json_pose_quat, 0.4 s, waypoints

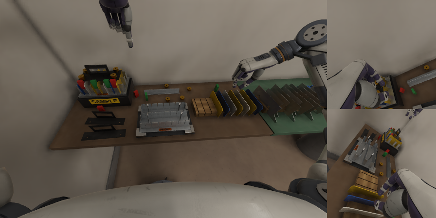R 480 -356 167, -1 9 -100, 23 97 9, 4, tips 15 33 124, 16 60 125, 6 44 74, -10 40 66, -21 39 59. L 544 82 329, 0 0 -100, -99 -17 0, 4, tips 15 -33 125, 15 -61 125, 6 -44 74, -10 -40 66, -21 -39 60. Base. Head -4 52. Camera 125 -5 476, 62 -4 -78, -7 -100 0
{"right": {"position": [0.480, -0.356, 0.167], "rotation": [0.012, -0.118, -0.992, -0.045], "gripper": 0.004, "thumb": [0.015, 0.033, 0.124], "index": [0.016, 0.060, 0.125], "middle": [0.006, 0.044, 0.074], "ring": [-0.010, 0.040, 0.066], "little": [-0.021, 0.039, 0.059]}, "left": {"position": [0.544, 0.082, 0.329], "rotation": [0.001, 0.765, -0.644, 0.003], "gripper": 0.004, "thumb": [0.015, -0.033, 0.125], "index": [0.015, -0.061, 0.125], "middle": [0.006, -0.044, 0.074], "ring": [-0.010, -0.040, 0.066], "little": [-0.021, -0.039, 0.060]}, "base": [0.000, 0.000, 0.000], "head": [-0.065, 0.900]}

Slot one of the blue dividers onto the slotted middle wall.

{"right": {"position": [0.489, -0.338, 0.168], "rotation": [-0.002, -0.065, -0.997, -0.040], "thumb": [0.015, 0.033, 0.125], "index": [0.015, 0.060, 0.126], "middle": [0.006, 0.044, 0.073], "ring": [-0.010, 0.040, 0.065]}, "left": {"gripper": 0.003, "index": [0.015, -0.061, 0.126], "middle": [0.006, -0.043, 0.074]}}
